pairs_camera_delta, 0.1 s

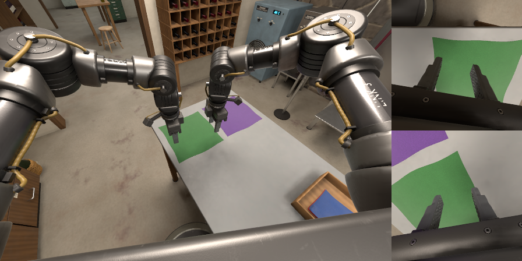R 83 -25 659, 0 64 77, 33 73 -60, 50. L -92 21 620, 0 64 77, -33 -73 60, 50. Base. Camera 619, 0 -64 -77

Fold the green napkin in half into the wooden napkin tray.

R: position x=-8 y=-14 z=+32 rotation rx=+0.0 ry=-2.2 rz=-2.7 | L: position x=-8 y=-3 z=+25 rotation rx=+0.0 ry=-2.2 rz=-2.7 | base forward=+0 left=+0 turn_left=+0.0
